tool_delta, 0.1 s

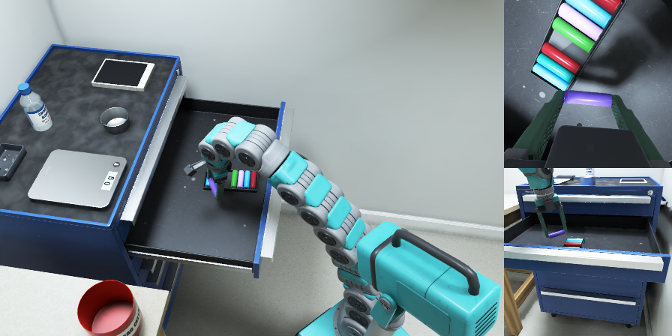R -117 1103 820, -11 98 13, 39 17 -90, 64. Camera 1926, 0 78 63, 100 0 0

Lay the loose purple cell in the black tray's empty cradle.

R520486502497498518491
